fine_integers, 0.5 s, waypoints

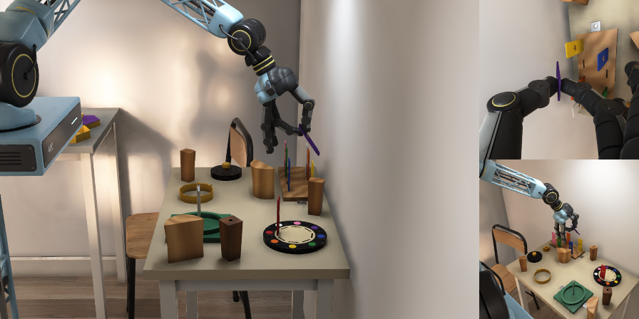R 738 281 986, 51 -13 -85, -83 19 -53, 0, tips 0 -12 175, 30 96 176, 0 9 176, -30 94 176. Camera 561 -1280 1462, 1 94 -34, 100 -1 -1
73826,28124,98611,-17006,21412,-6191,0,0,-1187,17483,3034,9617,17603,0,926,17634,-3034,9437,17617

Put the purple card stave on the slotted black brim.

72526,13392,101943,-22694,18342,-3182,0,0,-395,17171,3034,9592,17618,0,-206,17123,-3034,9415,17624
